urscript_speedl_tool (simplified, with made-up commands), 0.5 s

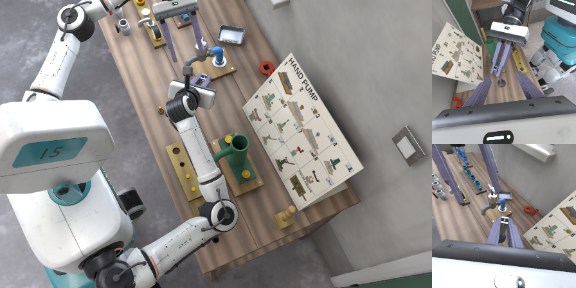R -25 1156 679, 23 65 73, 95 0 -30, 18. L -75 1097 732, 25 64 -73, -94 0 -33, 75. Base. Camera 1375, 1 93 37, 100 -1 0

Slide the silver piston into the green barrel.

right: speedl(in_tool([0.026, 0.136, -0.181, -0.53, 0.01, 0.45]), a=5)
right: rq_move(238)
left: speedl(in_tool([0.000, 0.000, 0.000, 0.00, 0.00, 0.00]), a=5)
left: rq_move(106)
set_base([0.000, 0.000, 0.000])
